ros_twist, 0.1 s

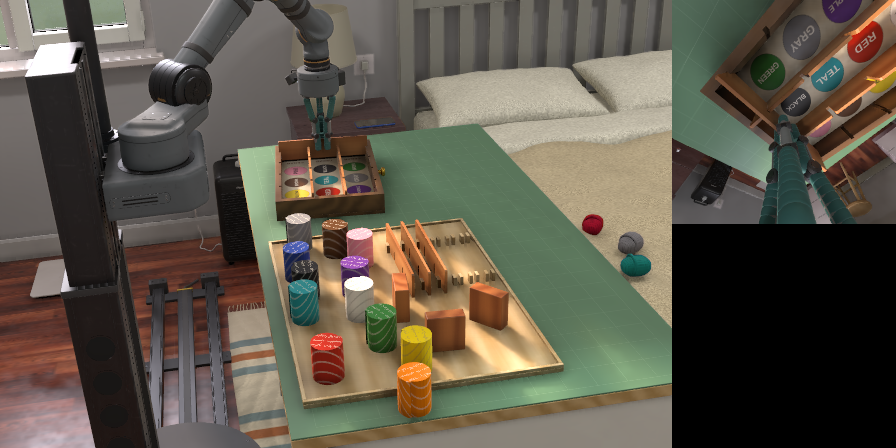R 455 378 62, 1 0 -100, -12 -99 -1, 10. Base. Camera 157 -1715 861, 14 89 -44, 98 -18 -5

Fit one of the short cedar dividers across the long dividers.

twist: {linear: {x: 0.002, y: 0.000, z: -0.018}, angular: {x: 0.00, y: 0.00, z: 0.00}}
gripper: {position: 0.000}
cmd_vel: {linear: {x: 0.000, y: 0.000}, angular: {z: 0.00}}
